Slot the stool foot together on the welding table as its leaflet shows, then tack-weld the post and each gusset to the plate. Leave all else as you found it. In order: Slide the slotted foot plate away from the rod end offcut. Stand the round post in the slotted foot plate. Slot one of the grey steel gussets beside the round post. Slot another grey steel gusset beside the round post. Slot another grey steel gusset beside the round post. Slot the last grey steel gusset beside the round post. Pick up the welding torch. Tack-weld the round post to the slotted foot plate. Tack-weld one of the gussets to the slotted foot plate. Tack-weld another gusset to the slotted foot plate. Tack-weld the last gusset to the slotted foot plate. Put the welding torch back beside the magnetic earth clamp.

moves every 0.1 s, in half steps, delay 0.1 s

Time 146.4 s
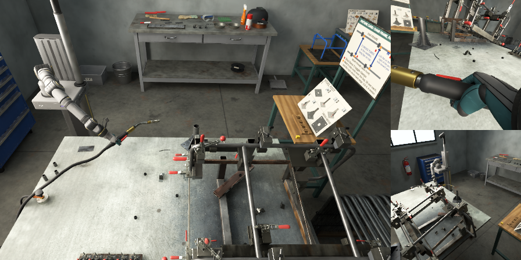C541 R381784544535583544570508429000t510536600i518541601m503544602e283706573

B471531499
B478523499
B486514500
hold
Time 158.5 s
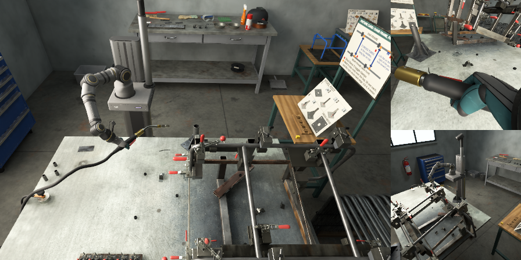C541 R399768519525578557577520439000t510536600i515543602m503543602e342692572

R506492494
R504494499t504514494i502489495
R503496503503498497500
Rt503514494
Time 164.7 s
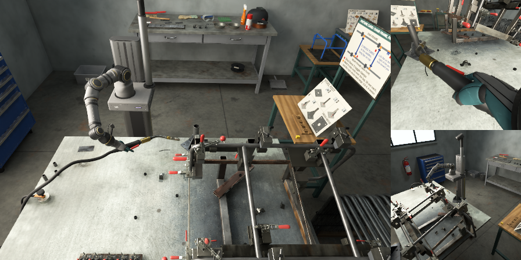C541 R398768513524578558574524438000t515555589i520592603m504533578e347694569

R498494508502530494500i501515492
Ri497515490m500497495
Ri491514490
Ri496511490m500497494
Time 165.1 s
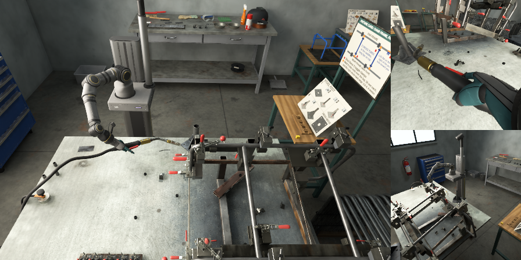C541 R398768513529578556568524431004t514554590i521608594m505532578e344691571

Ri501508492
hold
hold
hold
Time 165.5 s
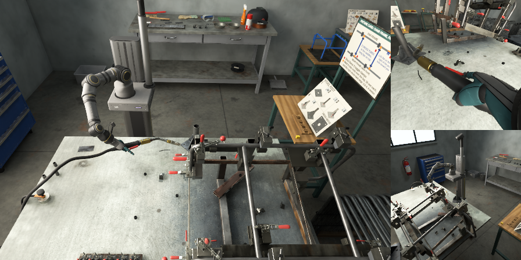C541 R398767513530578556568524431008t514554590i520616587m505533577e344691571

R498496506 B500501500
R496496507 B501502500
R493496508 B502504500
R491496508 B502505500
R489496509 B502506500
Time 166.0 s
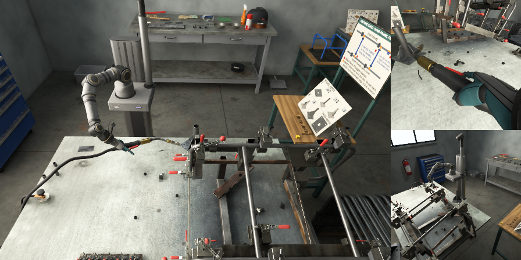C541 R398767513530578556568524431009t514554590i520616586m505533577e344691571

R484496510 B502507500
R482496511 B503508500
R479498513e473504515 B503509500
R477498514 B504510500
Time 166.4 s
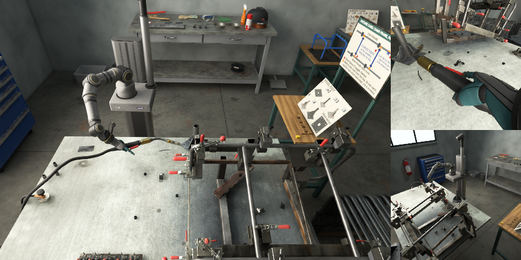C541 R399767513530578556568524430009t514554590i521617586m505533577e346690571

R474496515 B504510500
R471496514 B504511500
R468496515 B504513500
R468496517 B505514500
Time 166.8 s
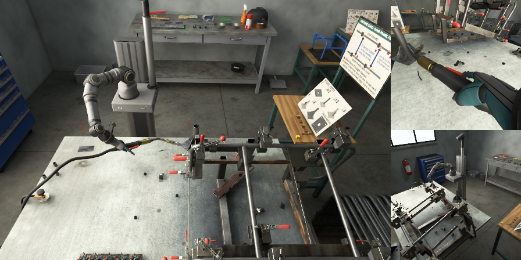C541 R399767513530578556568524430009t514554590i521617586m505533577e347690571

R467498519 B506514500
R463498518 B506514500
R463496520 B505515500
R461496519 B505515500
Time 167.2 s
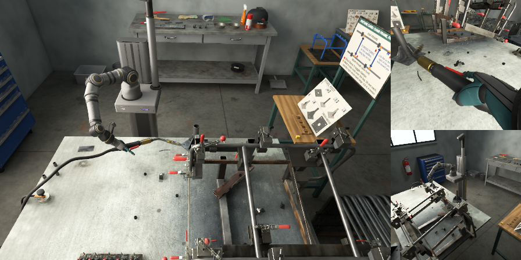C541 R399768513530578556568524430009t514554590i521617586m505533577e351689571

R462496522 B506515500
R459498519 B506516500
R461498519 B506516499
R460496521 B506516499
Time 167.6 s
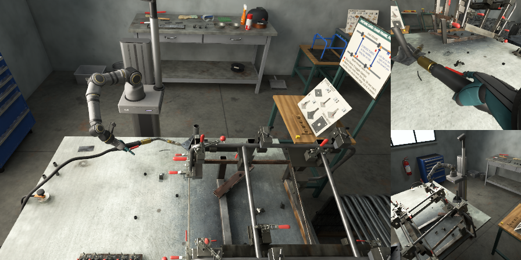C541 R399768513530578555568523430009t514554590i521617586m505533577e354689571

R458496521 B506516500
R458496521 B506516500
R460496521 B506516500
R460496521502508494500 B506516500
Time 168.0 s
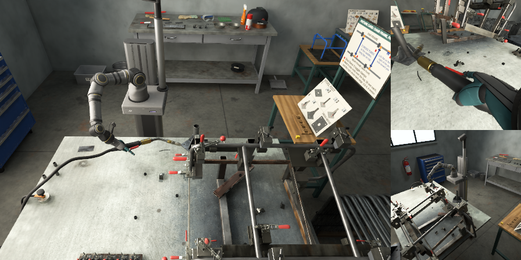C541 R399767513530578555568524430009t514554590i521617585m505533577e358688572

R463498520 B506516500
R463498520 B505515500
R463498518 B505514500
R464496520 B505514500
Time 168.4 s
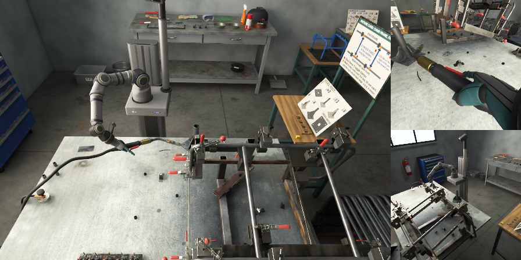C541 R399768513530577555567524430009t514554590i521617585m505533577e362688572

R466496517 B505513500
R469496518 B504512500
R469496518 B504511500
R472496517 B504511500
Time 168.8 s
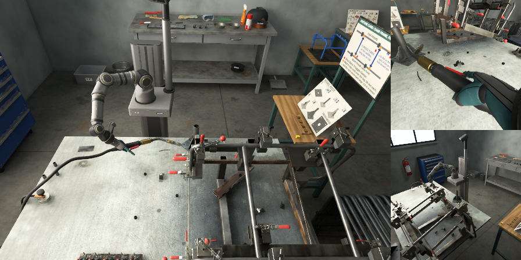C541 R399767513531577555567524430009t514554590i521618585m505533577e365688572

R475498513 B504510500
R478498512 B503509500
R479498513 B503508500
R483496514 B503507500
